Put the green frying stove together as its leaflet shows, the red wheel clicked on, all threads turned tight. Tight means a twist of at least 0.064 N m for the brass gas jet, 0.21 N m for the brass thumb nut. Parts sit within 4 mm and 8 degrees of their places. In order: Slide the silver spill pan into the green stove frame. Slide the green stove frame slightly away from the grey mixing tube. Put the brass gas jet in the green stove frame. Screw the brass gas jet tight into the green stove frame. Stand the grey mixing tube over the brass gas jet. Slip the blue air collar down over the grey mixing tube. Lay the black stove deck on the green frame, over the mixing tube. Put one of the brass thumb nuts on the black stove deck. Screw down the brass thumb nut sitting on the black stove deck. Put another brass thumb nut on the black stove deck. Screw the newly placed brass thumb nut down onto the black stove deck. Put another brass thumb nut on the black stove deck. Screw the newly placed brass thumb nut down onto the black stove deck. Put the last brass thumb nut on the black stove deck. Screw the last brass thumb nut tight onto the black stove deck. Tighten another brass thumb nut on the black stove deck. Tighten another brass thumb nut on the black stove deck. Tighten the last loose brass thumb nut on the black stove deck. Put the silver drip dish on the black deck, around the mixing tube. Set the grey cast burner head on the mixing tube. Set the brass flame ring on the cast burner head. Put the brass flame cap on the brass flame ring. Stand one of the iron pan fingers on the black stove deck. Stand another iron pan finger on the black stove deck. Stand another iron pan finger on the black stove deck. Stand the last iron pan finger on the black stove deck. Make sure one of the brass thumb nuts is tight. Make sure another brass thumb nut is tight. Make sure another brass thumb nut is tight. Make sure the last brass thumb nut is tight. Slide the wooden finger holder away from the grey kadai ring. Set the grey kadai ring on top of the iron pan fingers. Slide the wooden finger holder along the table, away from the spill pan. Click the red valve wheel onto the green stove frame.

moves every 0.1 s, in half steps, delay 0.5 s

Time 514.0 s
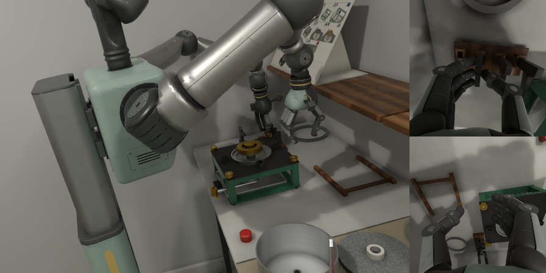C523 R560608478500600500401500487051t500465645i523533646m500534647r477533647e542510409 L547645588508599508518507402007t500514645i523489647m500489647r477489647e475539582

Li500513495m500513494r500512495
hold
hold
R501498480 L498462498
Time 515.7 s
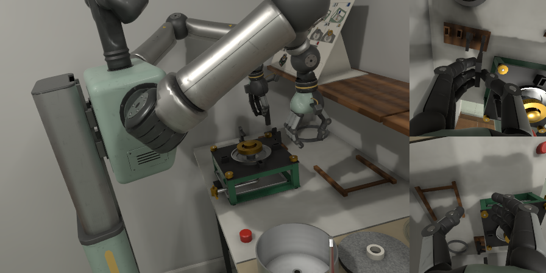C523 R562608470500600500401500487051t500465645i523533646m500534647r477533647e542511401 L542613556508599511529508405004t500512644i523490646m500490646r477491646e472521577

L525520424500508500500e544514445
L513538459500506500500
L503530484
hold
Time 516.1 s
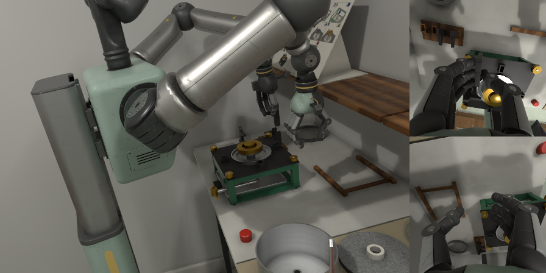C523 R562608469500600500401500487051t500465645i523533646m500534647r477533647e542510401 L548607534507599509526507404004t500512644i523490646m500490646r477491646e479514565

hold
hold
hold
hold
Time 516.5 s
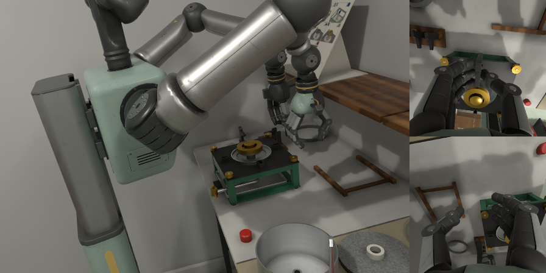C523 R562608469500600500401500487051t500465645i523533646m500534647r477533647e542511401 L553612519506599509521508403004t500512644i523490646m500490646r477491646e490517552

L498498502
L496498504
R496498500
hold
hold
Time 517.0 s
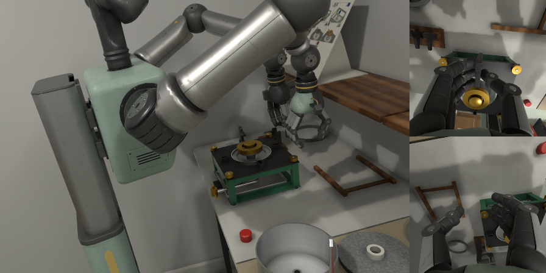C523 R562608469500600500401500487051t500465645i523533646m500534647r477533647e542511401 L553612519507599509521508403004t500512644i523490646m500490646r477491646e490517552

hold
L476500494498500506500
L453504487497500514500
L449504487497500518500e503494490
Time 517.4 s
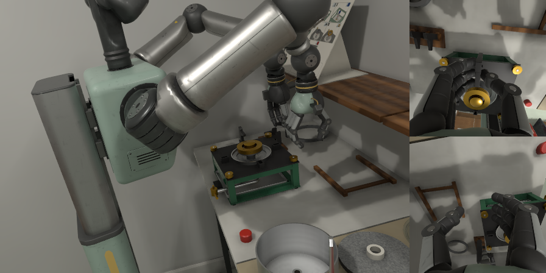C523 R562608469500600500401500487051t500465645i523533646m500534647r477533647e542511401 L553613519507599509521508403004t500512644i523490646m500490646r477491646e490517553

L455504489497500516500e501484484
L471500492499500510500e501488486
hold
hold
hold
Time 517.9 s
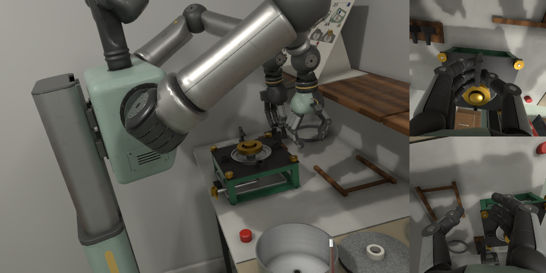C523 R562608469500600500401500487051t500465645i523533646m500534647r477533647e542510401 L547613517500600508521508402004t500512644i523490646m500490646r477491646e490516553

hold
L496502500
L498504502
L498506502
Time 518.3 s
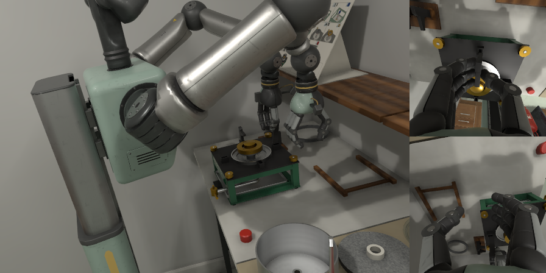C523 R562608469500600500401500487051t500465645i523533646m500534647r477533647e542510401 L542614516493600507520508402004t500512644i523490646m500490646r477491646e490514551

L498506502
L500504502
L504500502500500500500
L504500500
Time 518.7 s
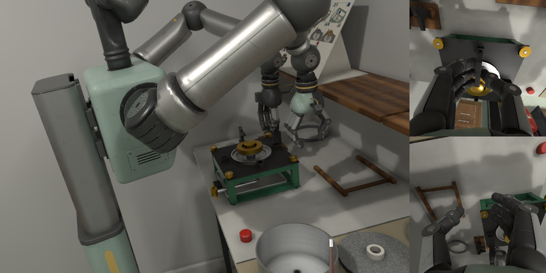C523 R562608469500600500401500487051t500465645i523533646m500534647r477533647e542510401 L542614516493600507520508402004t500512644i523490646m500490646r477491646e490515551

L504500500
hold
L502498502
L498498500
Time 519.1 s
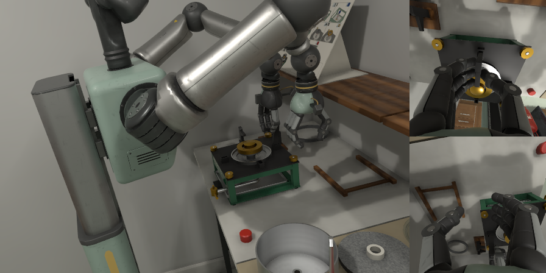C523 R562608469500600500401500487051t500465645i523533646m500534647r477533647e542510401 L543616517493600507520508402004t500512644i523490646m500490646r477491646e490516551

hold
hold
hold
hold
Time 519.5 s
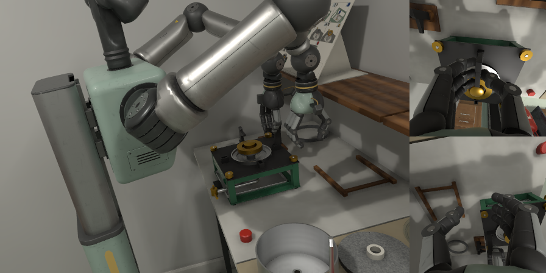C523 R562608469500600500401500487051t500465645i523533646m500534647r477533647e542510401 L544616517493600507520508402004t500512644i523490646m500490646r477491646e491516551

hold
L496500500500500498500
L492502499501500492500
L488504497503500488500
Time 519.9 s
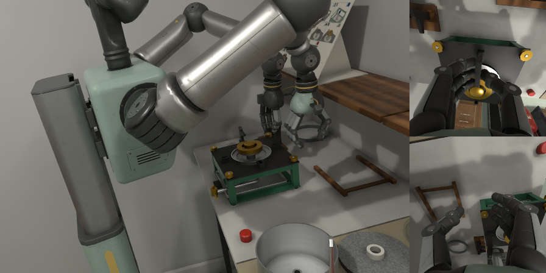C523 R562608469500600500401500487051t500465645i523533646m500534647r477533647e542510401 L544616517493600507520508402004t500512644i523490646m500490646r477491646e491516551

L486506497503500486500
L488506499501500486500
L490504497501500488500
L492506497501500488500
L492506497501500488500
L492506499501500492500t500479489i500513494
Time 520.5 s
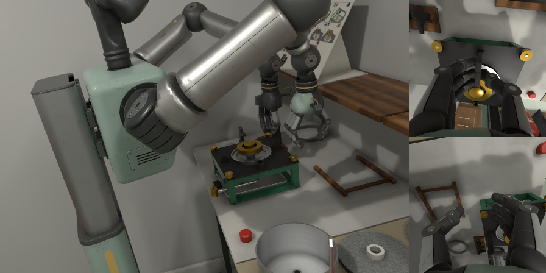C523 R561608469500600500401500487051t500465645i523533646m500534647r477533647e542510401 L542617516499600509521509403004t500512644i523490646m500490646r477491646e489516554

L492508499502500494500
L494508498
L496506500
L498504500
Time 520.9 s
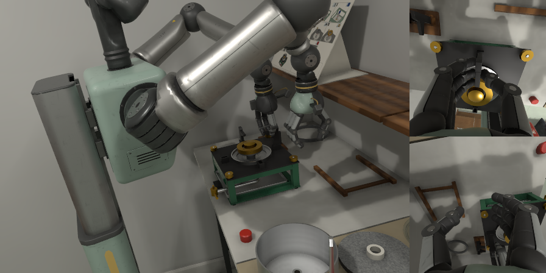C523 R562608469500600500401500487051t500465645i523533646m500534647r477533647e542510401 L541619516509599510521508403004t500512644i523490646m500490646r477491646e487516557

hold
hold
Lt500480490
Lt500490496i500506498m500506498r500506498
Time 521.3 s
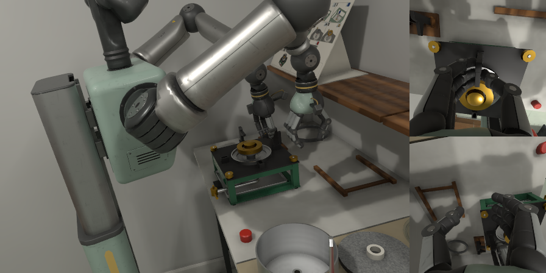C523 R562608469500600500401500487051t500465645i523533646m500534647r477533647e542510401 L540621516512599511522508403004t500512644i523490646m500490646r477491646e487516557

Lt500501500i500500501m500500501r500500501
Li500499500m500499500r500499500
hold
Lt500500499i500499499m500499499r500499499
Lt500501499i500498499m500498499r500498499
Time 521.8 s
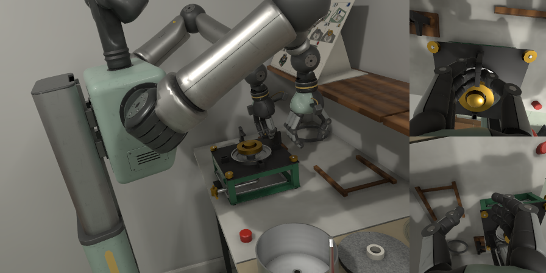C523 R562608469500600500401500487051t500465645i523533646m500534647r477533647e542510401 L540621516512599511522508403004t500512644i523490646m500490646r477491646e487517557

Lt500505500i500494500m500494500r500494500
Lt500506500m500494500r500493500
Lt500505500r500495500
Lt500502500
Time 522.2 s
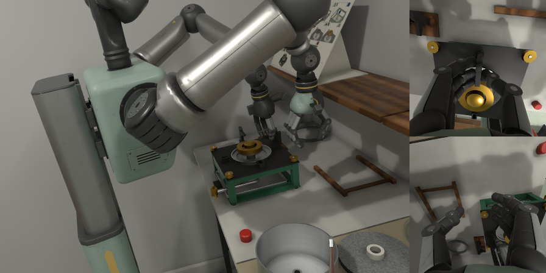C523 R562608469500600500401500487051t500465645i523533646m500534647r477533647e542510401 L540621516512599511522508403008t500515645i523489647m500489647r477489647e487517557

L498484498i500499500
L498460498
L498460498
L496480498
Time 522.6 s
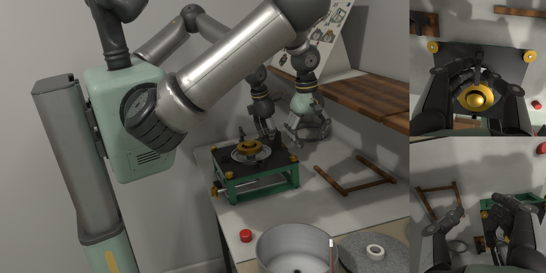C523 R562608469500600500401500487051t500465645i523533646m500534647r477533647e542510401 L540621516512599511522508403018t500519645i523483646m500483646r477483647e487517557

hold
hold
hold
L482488529500506500500
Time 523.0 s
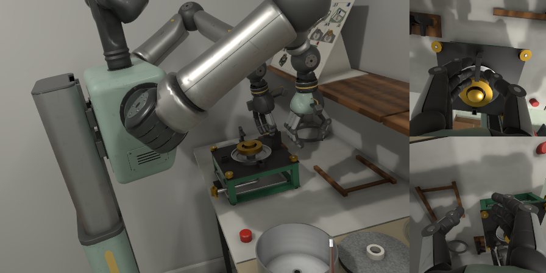C523 R562608469500600500401500487051t500465645i523533646m500534647r477533647e542510401 L540616516512599511522508403020t500520645i523483647m500482646r477482646e485514557

L468480562498508502500
L480494594498506502500
L502516612500504504500e463516553
L520530617e477524542
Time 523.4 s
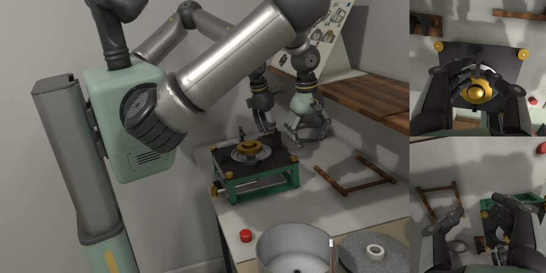C523 R562608469500600500401500487051t500465645i523533646m500534647r477533647e542510401 L540615516512599511522508403020t500520645i523482647m500482646r477482646e485513557

L532538614500502502500e488530533
L536542612500500502500e496548534
L535542610e502556530
L533548608500500502500e508558524
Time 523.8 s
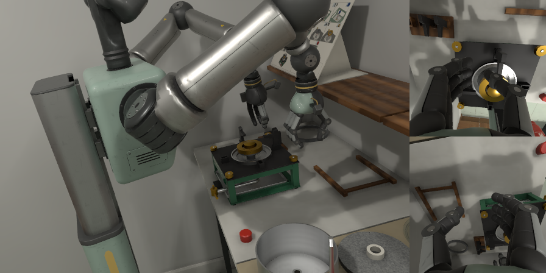C523 R561608469500600500401500487051t500465645i523533646m500534647r477533647e542510401 L537615534511599510517508402020t500520645i523482647m500482646r477482646e476514569

L531554598500500502500e515566517
L521560567500498500500e519560509
L510556535500498500500e518540499
L505532512
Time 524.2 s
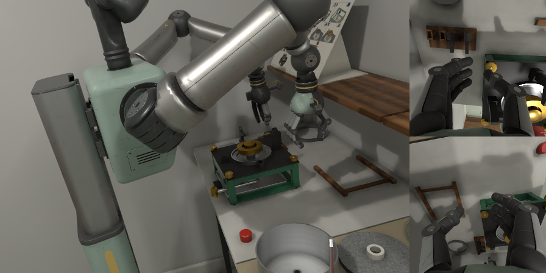C523 R562608469500600500401500487051t500465645i523533646m500534647r477533647e542510401 L544624559509599509516507402020t500520645i523482647m500482646r477482646e473523577

L500508500
hold
hold
hold
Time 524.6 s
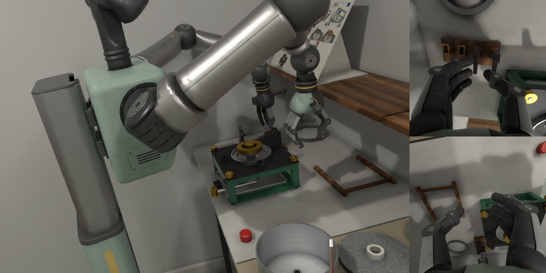C523 R562608470500600500401500487051t500465645i523533646m500534647r477533647e542510401 L549637576507599508517507402020t500520645i523482647m500482646r477482646e476534580

hold
L500498496
hold
L498498496
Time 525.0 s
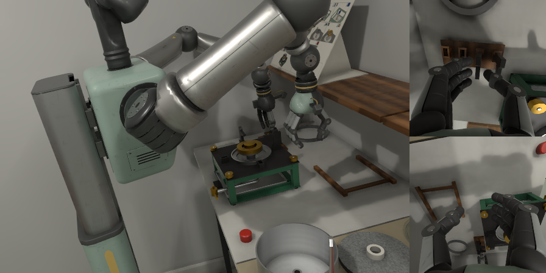C523 R561608469500600500401500487051t500465645i523533646m500534647r477533647e542510401 L549638576508599508517507402020t500520645i523482647m500482646r477482646e476535580

hold
hold
L498504502
L498512504500502500500
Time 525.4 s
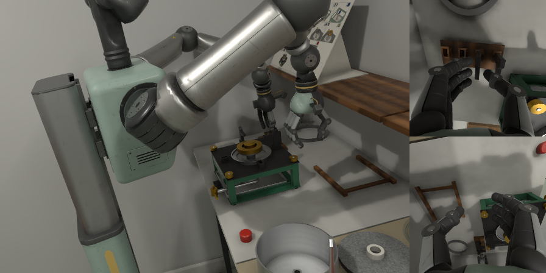C523 R562608470500600500401500487051t500465645i523533646m500534647r477533647e542510401 L550638576508599508517507402020t500520645i523482647m500482646r477482646e477535579

L498524502
L498532500
L498522500
hold
hold
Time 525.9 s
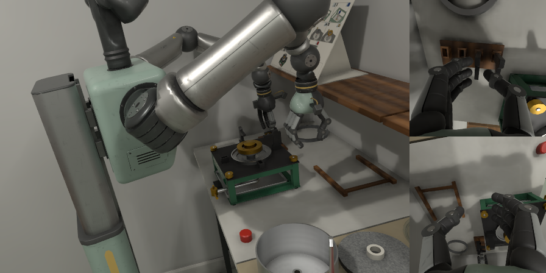C523 R561608470500600500401500487051t500465645i523533646m500534647r477533647e542510401 L550639576508599508517507402020t500520645i523482647m500482646r477482646e477536579

hold
hold
L498498498t500499500i500502500m500501500r500501500
Lt500496500i500505500m500505500r500505500
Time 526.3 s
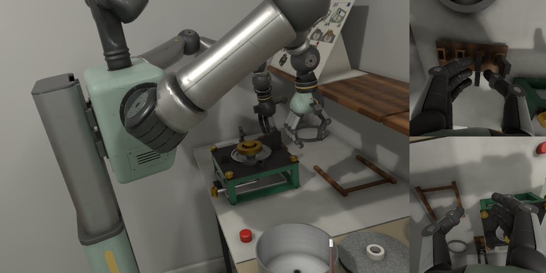C523 R562608470500600500401500487051t500465645i523533646m500534647r477533647e542510401 L550645577508599508516507402020t500520645i523482647m500482646r477482646e478539579

hold
Lt500496500i500505500m500505500
Lt500496500i500505500m500505500r500505500
Lt500496500i500505500m500505500r500505500
Lt500496500i500505500m500505500
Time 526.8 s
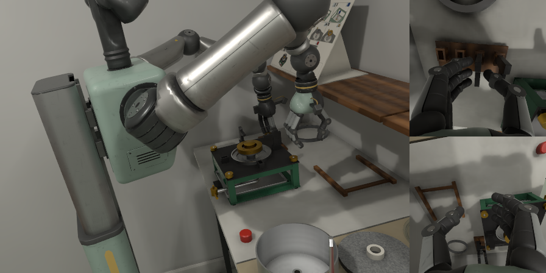C523 R562608470500600500401500487051t500465645i523533646m500534647r477533647e542510401 L550645576508599508516507402018t500519645i523484647m500483647r477483646e478539579

Lt500501500i500501500m500505500r500505500
Lt500492497i500504498m500504498r500504498
Lt500483492i500509496m500508496r500508496
Lt500475487i500512494m500511494r500510495
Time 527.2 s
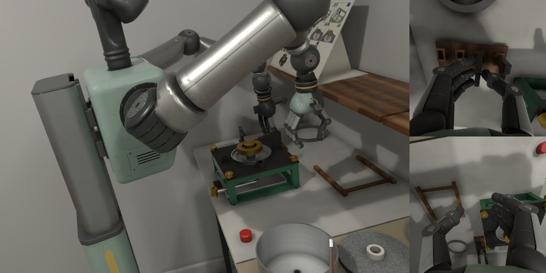C523 R561608470500600500401500487051t500465645i523533646m500534647r477533647e542510401 L550645576508599508516507402008t500515645i523489647m500489647r477489647e478539580

Lt500477488
Li500512495m500512495r500511495
hold
hold
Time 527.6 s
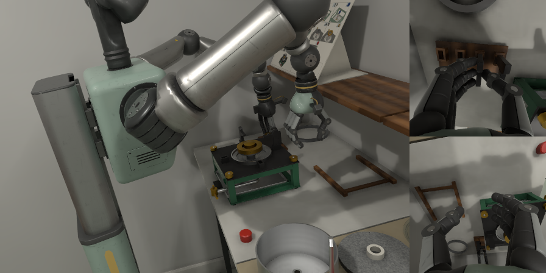C523 R561608470500600500401500487051t500465645i523533646m500534647r477533647e542510401 L550644576508599508516507402006t500515645i523491647m500491647r477491647e478539580

L498468498
L496440494
L485422481504494500500
L469418462506488502500
L462428444504488500500
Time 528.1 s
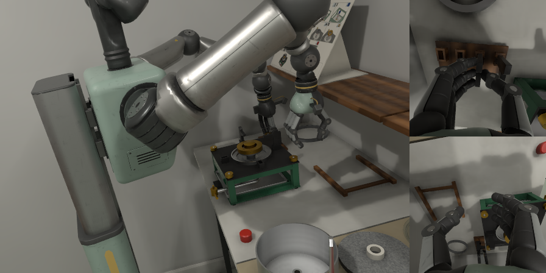C523 R561608470500600500401500487051t500465645i523533646m500534647r477533647e542510401 L550645576508599508516507402004t500513644i523491646m500491646r477491646e478539579

L465440432500490500500
L479448423496494500500
L493456422494502498500
L487474455496510500500
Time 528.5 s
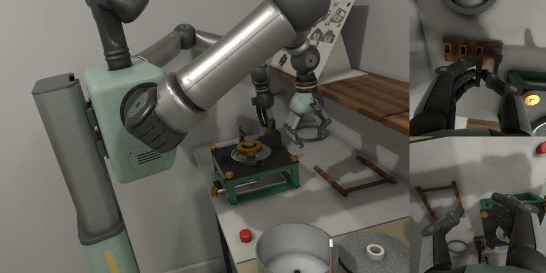C523 R561608470500600500401500487051t500465645i523533646m500534647r477533647e542510401 L546630572507599511521509403004t500513644i523491646m500491646r477491646e474530580

L478488493498516502500
L480496507500512502500
L490498505500504500500
L498498500
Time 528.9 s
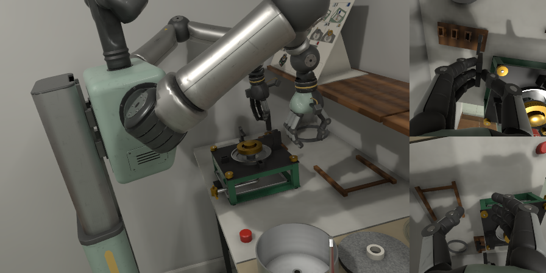C523 R561608470500600500401500487051t500465645i523533646m500534647r477533647e542510401 L542618556508599509524507403004t500513644i523491646m500491646r477491646e472524578

hold
B500500501
B499497511
B498492528
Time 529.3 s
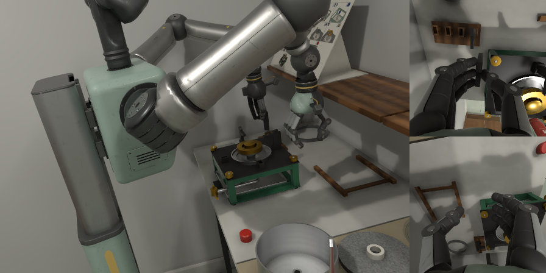C523 R561608470500600500401500487051t500465645i523533646m500534647r477533647e542510401 L539617556508599508516507402004t500513644i523491646m500491646r477491646e470523580

B498488544
B498486553
B497486553
B498488545
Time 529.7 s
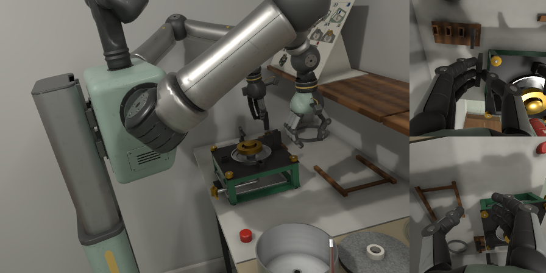C523 R561608471500600500401500486051t500465645i523533646m500534647r477533647e543510402 L538617557507599508518507402004t500513644i523491646m500491646r477491646e468523580

B499493529
hold
hold
hold
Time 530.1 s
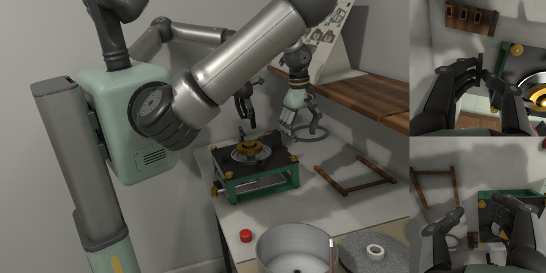C523 R559608485500600500404500471051t500465645i523533646m500534647r477533647e550510413 L523617566506599509532507406004t500513644i523491646m500491646r477491646e450523579

hold
hold
L488490471498478498500e504494496
L480484443496456498500e505480488
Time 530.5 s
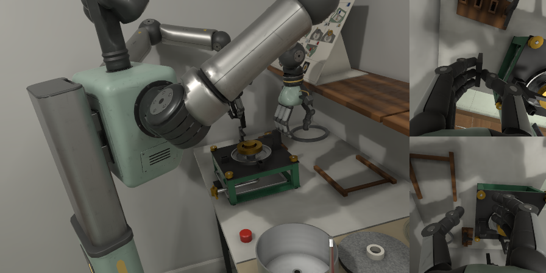C523 R557608489500600500406500466051t500465645i523533646m500534647r477533647e553510418 L517617569506599510537507407004t500513644i523491646m500491646r477491646e444523578

L473480422496440496500e507478485
L468478410494428496500e509470481
L468476408492422499500e513470479
L468478414494422498500e514466473
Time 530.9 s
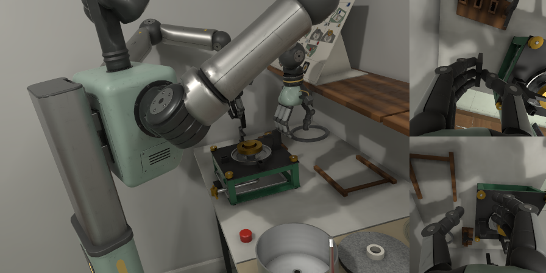C523 R557608490500600500406500466051t500465645i523533646m500534647r477533647e553510418 L516617567505599509543506410004t500513644i523491646m500491646r477491646e444522578

L471482422494424498500e512474477
L471484428494424498500e511490487
L471486434492424501500i500513494m500512494e510502495
L470486440492422501500e508500495
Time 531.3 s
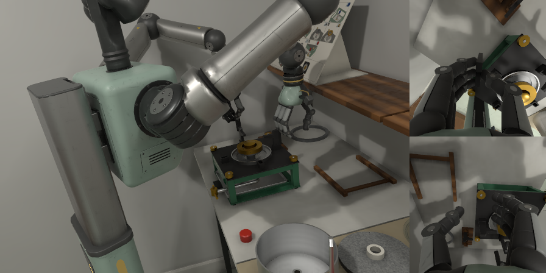C523 R557608489500600500406500466051t500465645i523533646m500534647r477533647e553510418 L511613551504600508578502437004t500513644i523491646m500491646r477491646e445518575

L470486446492420501500e501484488
L470488448494420502500e503484488
L473490450494420502500e506496494
L473492452496422504500
